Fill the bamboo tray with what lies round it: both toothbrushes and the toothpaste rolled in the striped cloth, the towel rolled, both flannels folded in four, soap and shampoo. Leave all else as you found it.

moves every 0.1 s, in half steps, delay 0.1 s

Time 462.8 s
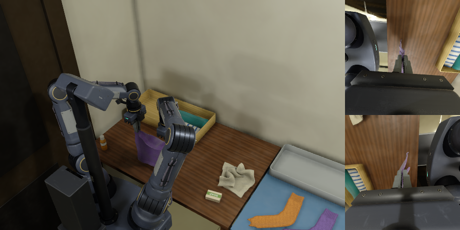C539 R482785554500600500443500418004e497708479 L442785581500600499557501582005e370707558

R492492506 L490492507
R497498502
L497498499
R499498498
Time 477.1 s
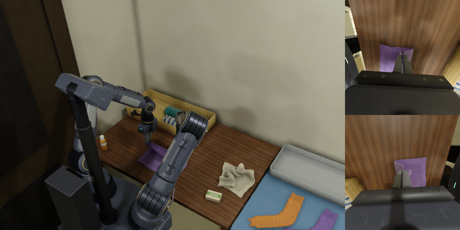C539 R496826573493599490443488418003e510724514 L451825603493599491556512582004e397720584

R513494518503500498500 L513492518503500498500
R511494516505500497500 L511494516503500498500
R511494516 L510496515505500497500
R510496510503500498500 L508496512
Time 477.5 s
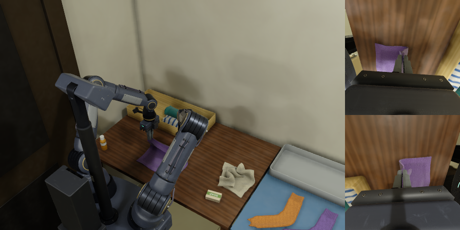C539 R499824577494600493443491418003e510724515 L454824607494600492556509582004e398720585

R507498507 L506498508
L502498503502500499500
hold
L499498498
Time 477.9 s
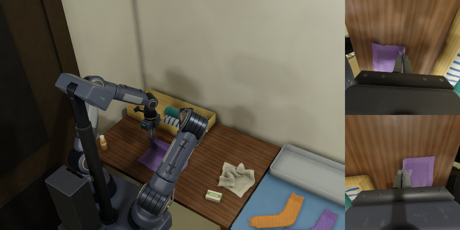C539 R500824579495600494443492418003e510725516 L455823609496600494557507582004e399721585

hold
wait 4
R498500497497500499500 L498500497498500501500
R494500495496500501500 L495502493495500503500
R490502490493500505500 L492504488492500506500
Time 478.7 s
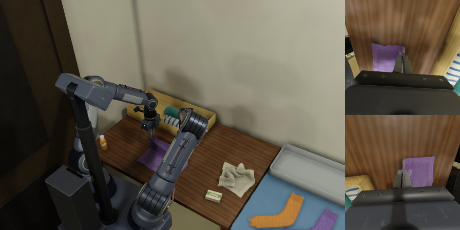C539 R500824579495600493443492418003e510725516 L455823609496600494557508582004e399721585

R490504485490498507500 L490506485488500508500
R490506485488498508500 L487508482487500509500
R489506484487500509500 L487508482487500509500
R489506484487500509500 L487508482487500509500
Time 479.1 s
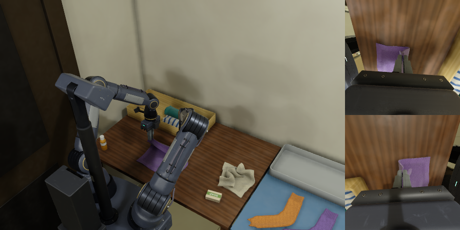C539 R498825577491599487444484419003e511727518 L453825607490599486556517581004e400723587

R489508484487500509500 L487508482487500509500
R489508484487500509500 L487510482485500510500
R487510482485500510500 L489510484485500510500
R487512482485500510500 L487512482485500510500
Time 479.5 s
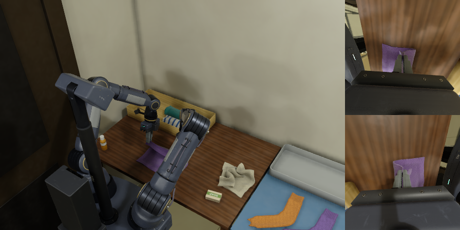C539 R496827574485596477446473421003e512729520 L451827603484596477555528579004e402725589

R487512482487500509500 L487510482487500509500
R486512480487500509500 L487512482487500509500
R486512480487500509500 L487512482487500509500
R489512481487500509500 L486512480487500509500
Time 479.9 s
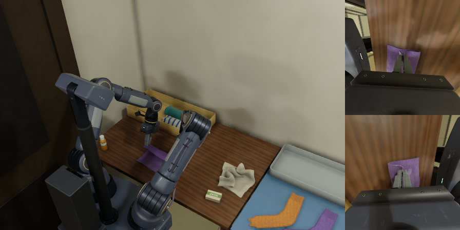C539 R494829570478592468448461424003e514733523 L449829600478592468552539576004e405729592

R487512482487500509500 L487510482488500508500
R489508484490500507500 L489510484490500507500
R492506488493500505500 L492508488492500506500
R497502492
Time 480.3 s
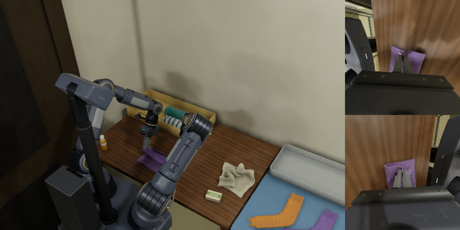C539 R491832567473588460450452428003e515736526 L447832597473588460550548572004e407732594

R498500497498500501500
hold
hold
hold
hold
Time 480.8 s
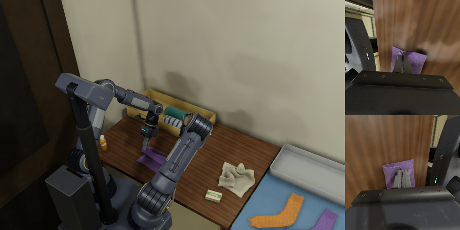C539 R491832566472587459451450428003e515737526 L446833596471586459549550571004e407732595

R499500496498500501500 L497498495498500501500
R497500492497500502500 L495500493497500502500
R495502489495500503500 L493502490495500503500
R492502488493500505500 L490502490493498505500
R492504488493502505500 L489502488495498506500
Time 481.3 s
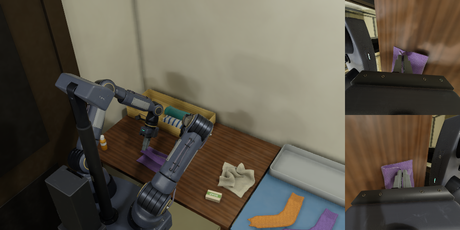C539 R490833565470585457452448430003e515737526 L445833595470585457548553570004e407733595

R493504486493502505500 L491504487496500505500
R493506486495500503500 L493506486497500502500
R494508487497500502500 L492508488497500502500
R493510490 L490510490
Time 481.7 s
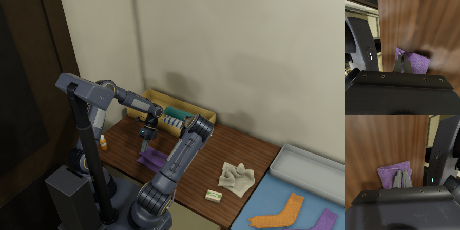C539 R489834563468583454453444432003e516739527 L444834592468583454547556569004e408734596

R493512490498500501500 L493510490498500501500
R493512490 L493510490
R495510493 L495510493
R497506495 L497508495
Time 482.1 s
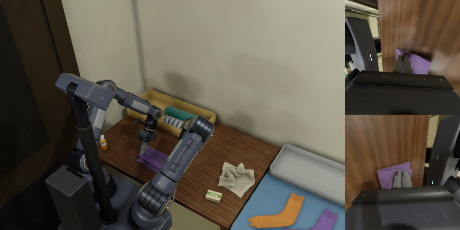C539 R488837561467582453453443433003e517740528 L442837591468582453546557568004e408735596

R497504495 L497504495
hold
hold
hold
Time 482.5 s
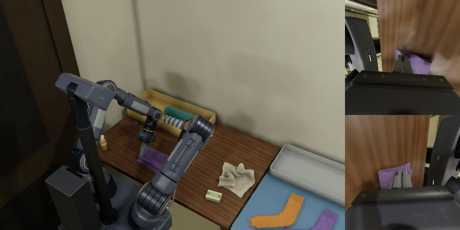C539 R487838561467582453453443433003e517740528 L442837590468582453546557568004e408735597

R501498497500500500525 L499498498500500500524
hold
R499496498 L498496497
R498494497501498497500 L498494497500502500500
R498494497
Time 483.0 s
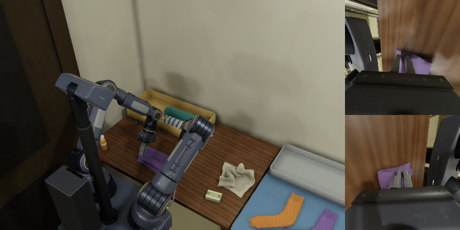C539 R488837561467582453453443433013e517740528 L442837590468582453546557568021e408735597

R498496497 L499496496502500499500
R501496497 L501496497
L499496498
R499498498503500501500
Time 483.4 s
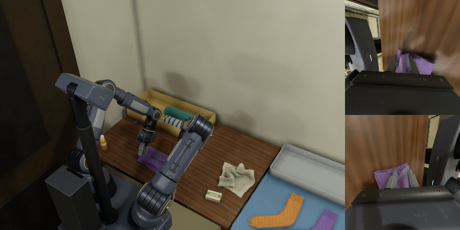C539 R487836560469583453453444432028e516739527 L442836590468583454547556568028e407734596

L499498498
hold
hold
R497500495 L497500495
R494500492 L496502491501502497500
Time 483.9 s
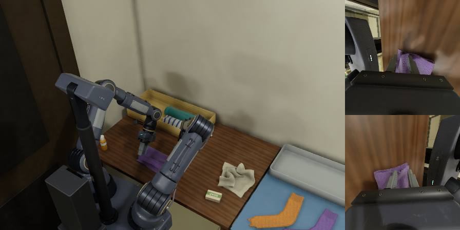C539 R487836560468583454453444431028e516739527 L442836590468583454547556568028e407734596

R492502488501500497500 L494502487502502496500
R491502487502500496500 L491500484503500498500
R489500484 L490500482
R486500480502502499500 L488500479502500499500
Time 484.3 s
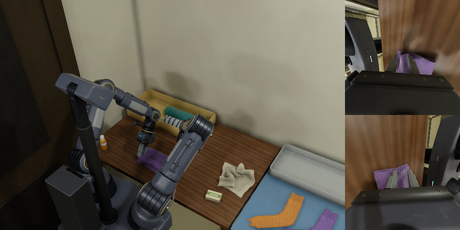C539 R486837559470584454452445431028e516737526 L441837588469584455548555569028e406732595

R484500477502500499500 L485500479503500498500
R485500474503500498500 L483500475503500498500
R483500475503500498500 L483500473503500498500
R484500477503500498500 L485498474503500498500
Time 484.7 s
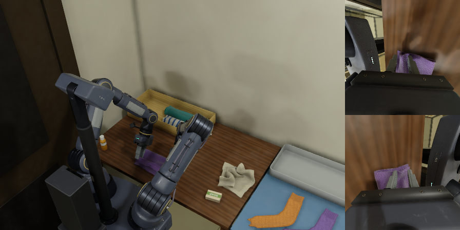C539 R483837554471585456452447430028e515735524 L438837584470585457549553570028e404730593

R486498480503500498500 L488498479503500498500
R490498485503500498508 L490498482503500498508
R495492489505500497500 L495492486506498498500
R500486490507500495500 L499486491508496497500
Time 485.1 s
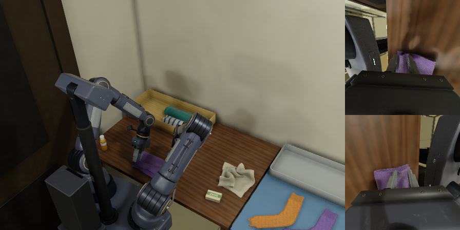C539 R481837551472586458451450429028e514732521 L436837579471586459550550571028e402727591

R505476489508500494500 L502476492509492499500
R506468488508500494500 L502470492512488499500
R509464489508500494500 L504468492512486499500
R511466488508500494500 L504472492513484501512
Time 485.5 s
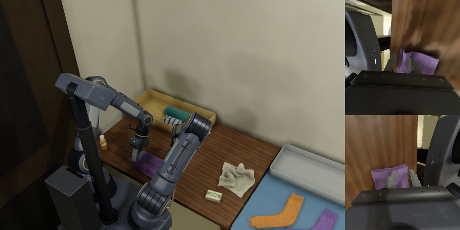C539 R481832549475589463449455427036e513727515 L436833578474589463546545577036e399722587

R516468489508500494500 L508478494513482501500
R520470491508500494500 L511484495513480501500
R526470492508500494503 L514486495513478501500
R531472493507500495500 L517486496514476503500
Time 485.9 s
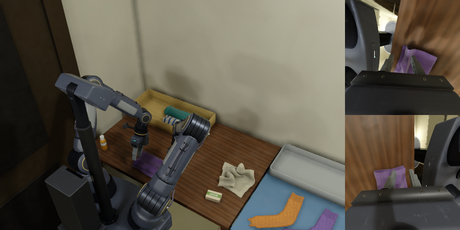C539 R485826547479592468447462424036e511721507 L437828577478592468535538586048e397718582

R539472493507500495500 L519486496514474503500
R543472495507500495500 L522486500514472503500
R545472495508500494500 L524486500514470503500
R548472496508500494500 L527488501514468503500
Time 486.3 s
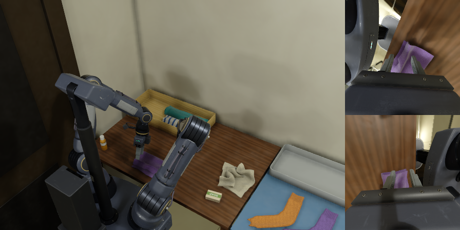C539 R492820546482595473446468422039e511717499 L441825576482595474518529594048e397715578

R549472497508500494500 L527490501513468501500
R552474498505500494500 L527490501513466501500
R549476497505500494500 L527490501513466501500
R548476496507500495500 L527492501513466501500
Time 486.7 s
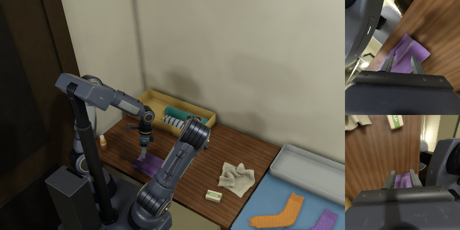C539 R503815545486597479445474421039e510715492 L447823577486597479495520598048e399714574

R547476497507500495500 L527494501513466501500
R544478496507500495500 L527494501512466499500
R538482498507498495500 L526496502512468499500
R534482496507498495500 L524498503512468499500
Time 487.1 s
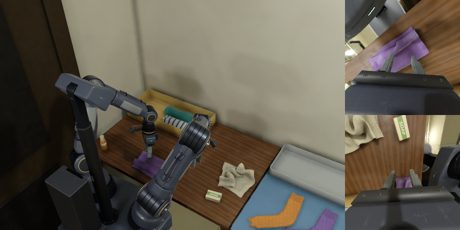C539 R513810545488598483444479420039e509714487 L453822577490598485471511595048e402713571

R529484497504500495500 L523502501509468499500
R528484495504500495500 L524504500510466498500
R527486496505500497500 L526512502509464496500
R525486495505500497500 L526518502509464496500
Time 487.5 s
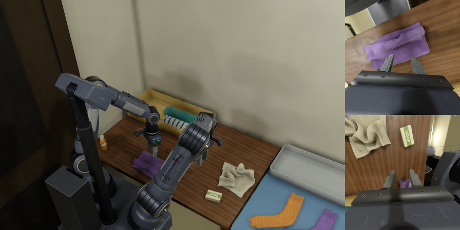C539 R520807545492599486444484419039e508713484 L459822578494599491449505586048e406712568

R525486495505500497500 L524522503509464496500
R523488494505500497500 L524522503509466496500
R521490495505500497500 L521522502509468496500e535504480
R517490496505500497500 L518520502507472495500e531504481
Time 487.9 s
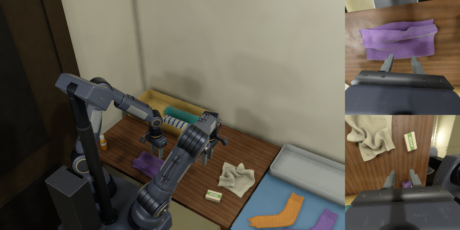C539 R526804544494599490444488418039e508713481 L464827578498600496429501570048e412713566

R510492498 L513514501505480497500
R504494499 L507510500503486498500
hold
hold
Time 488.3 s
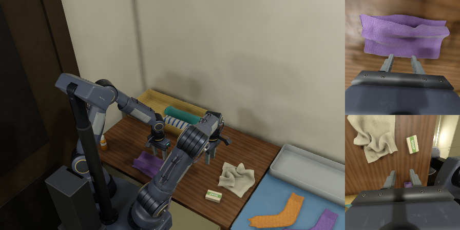C539 R529803543495600492444491418039e507712480 L468830579500600500418500558048e417714562

hold
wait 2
L498498501
hold
hold
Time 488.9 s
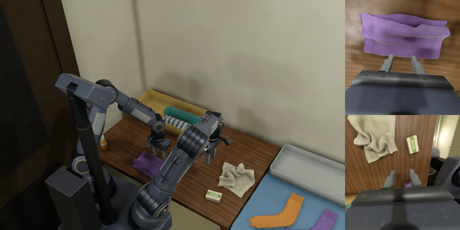C539 R529803543495600492444491418039e507712480 L468830579500600500418500557048e417714562

R497498499
hold
L496500498
L494502495
L493504490
L490510485
L486514480
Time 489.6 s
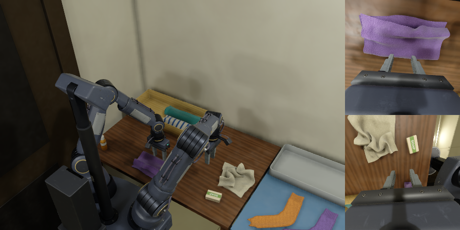C539 R528803543495600492444491418039e507712480 L467831578500600500418500557048e417714562

L484518477500498500500
L484518477
L485520481
L488518486
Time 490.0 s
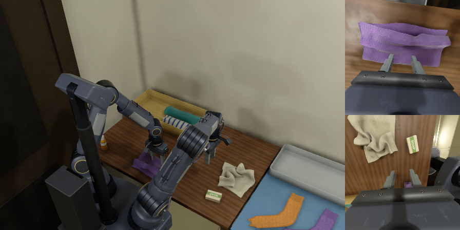C539 R529803543495600492444491418039e507712480 L464835574500600500417500556048e418714561

L492520488
L495518493
L497516495
L496512498
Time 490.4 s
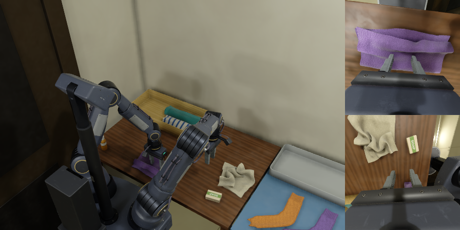C539 R529803543495600492444491418039e507712480 L463839572500600500417500557048e421715560

hold
L497502499
hold
hold
hold
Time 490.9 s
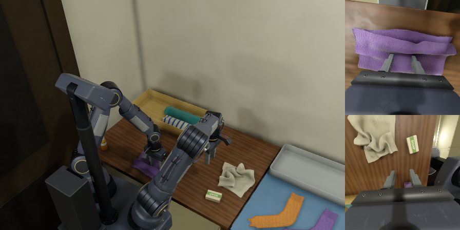C539 R529803543495600492444491418039e507712480 L463841571500600500417500556048e422716561

L497502499
hold
L497504499
L497504499500500500495
hold
L497504499
hold
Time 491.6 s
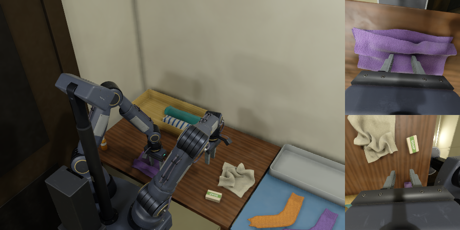C539 R529803543495600492444491418039e507712480 L463841571500600500417500556048e422716561

hold
L497504499
L497506499500500500496
hold
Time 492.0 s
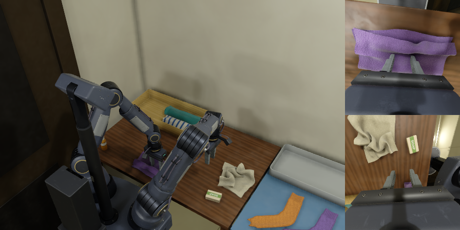C539 R528803543495600492444491418039e507712480 L463841571500600500417500556044e422716561

L497504499500500500495
hold
L499506498500500500495
hold
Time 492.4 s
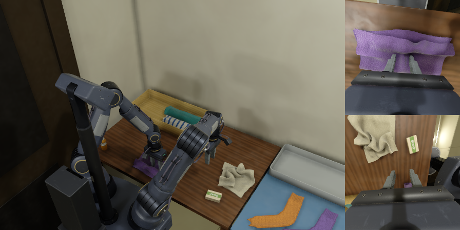C539 R528803543495600492444491418039e507712480 L463841571500600500418500557036e422716561

L497504499500500500496
hold
L497504499500500500495
hold
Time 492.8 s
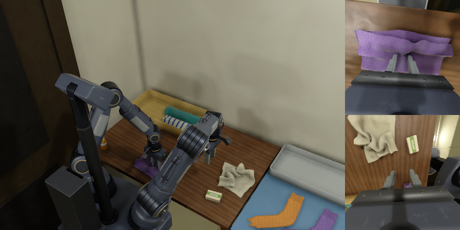C539 R529803543495600492444491418039e507712480 L463841571500600500418500557028e422716561

L497506499500500500490
L497506499500500500490
L496504498500500500492
L496506498500500500492
